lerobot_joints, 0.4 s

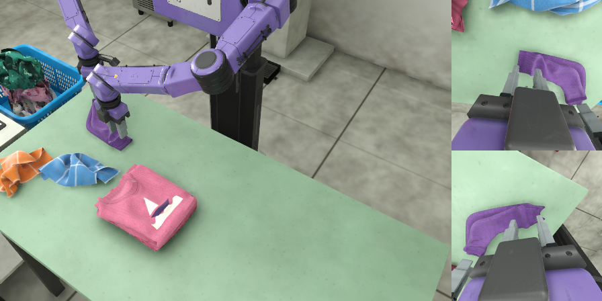R joints 84 77 57 128 -97 -73 137, 330 -290 852, 0 0 -100, -85 -53 0, 41. L joints 73 0 79 73 -78 -89 102, 446 -90 860, 0 0 -100, -2 -100 0, 32. Torso joints 841. Base. Camera 1020 705 1835, -54 -36 -76, -55 84 0
{"right_j1.pos": 84.2, "right_j2.pos": 76.8, "right_j3.pos": 57.0, "right_j4.pos": 128.3, "right_j5.pos": -97.2, "right_j6.pos": -72.6, "right_j7.pos": 136.9, "right_grip.pos": 44, "left_j1.pos": 72.5, "left_j2.pos": -0.1, "left_j3.pos": 78.7, "left_j4.pos": 73.2, "left_j5.pos": -78.2, "left_j6.pos": -88.6, "left_j7.pos": 101.6, "left_grip.pos": 34, "t1.pos": 841.0, "forward.pos": 0.0, "left.pos": 0.0, "turn_left.pos": 0.0}

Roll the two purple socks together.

{"right_j1.pos": 86.5, "right_j2.pos": 80.7, "right_j3.pos": 57.4, "right_j4.pos": 131.4, "right_j5.pos": -94.9, "right_j6.pos": -75.7, "right_j7.pos": 136.1, "right_grip.pos": 50, "left_j1.pos": 76.2, "left_j2.pos": 10.5, "left_j3.pos": 79.4, "left_j4.pos": 87.4, "left_j5.pos": -76.6, "left_j6.pos": -91.2, "left_j7.pos": 106.4, "left_grip.pos": 34, "t1.pos": 841.8, "forward.pos": 0.0, "left.pos": 0.0, "turn_left.pos": 0.0}
